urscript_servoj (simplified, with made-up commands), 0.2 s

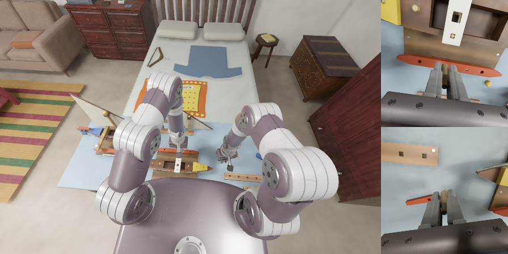R joints -9 18 77 78 -4 8 -3, 331 -150 91, 0 -1 -100, -26 96 -1, 15. L joints -16 54 15 112 -8 -1 24, 371 99 102, 1 0 -100, 0 100 0, 15. Torso joints 833. Base. Head 5 57. Camera 11 6 915, 54 5 -84, 9 -100 0
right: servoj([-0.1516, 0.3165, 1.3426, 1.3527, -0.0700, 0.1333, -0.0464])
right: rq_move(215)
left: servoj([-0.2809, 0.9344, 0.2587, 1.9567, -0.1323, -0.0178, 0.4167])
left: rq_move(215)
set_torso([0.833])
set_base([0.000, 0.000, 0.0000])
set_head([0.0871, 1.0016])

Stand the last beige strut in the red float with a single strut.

right: servoj([-0.3090, 0.3767, 1.2763, 1.2896, 0.0022, 0.2022, 0.1005])
right: rq_move(255)
left: servoj([-0.1185, 0.9013, 0.3252, 1.9102, -0.2139, -0.0016, 0.3366])
left: rq_move(255)
set_base([0.000, 0.000, 0.0002])
